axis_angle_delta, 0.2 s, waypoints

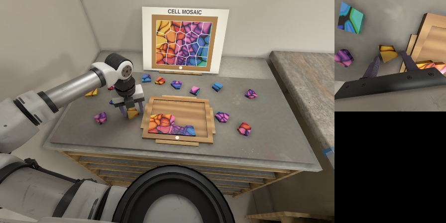R 607 185 44, 0 0 -100, 38 -92 0, 60. Base. Head 5 53. Camera 244 7 547, 60 5 -80, 9 -100 0

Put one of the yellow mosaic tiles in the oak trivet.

position: 0.0 0.0 -0.4; gripper: 4.1
base: 0.0 0.0 0.0
head: -0.2 -0.1
